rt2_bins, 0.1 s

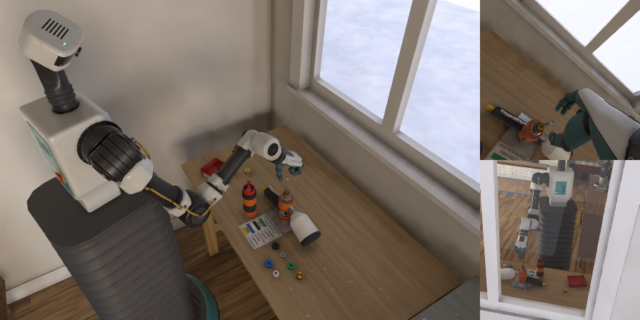R 549 -293 257, -1 0 -100, 97 -24 -1, 42, tips 15 19 125, 24 76 125, 7 75 125, -10 40 66, -22 39 59. Base. Camera -225 -914 1213, 49 56 -66, 72 -69 -5

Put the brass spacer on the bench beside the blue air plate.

0 128 128 116 128 128 128 143 128 128 128 128 128 128 128 128 128 128 128 128 128 128 128 128 128 128
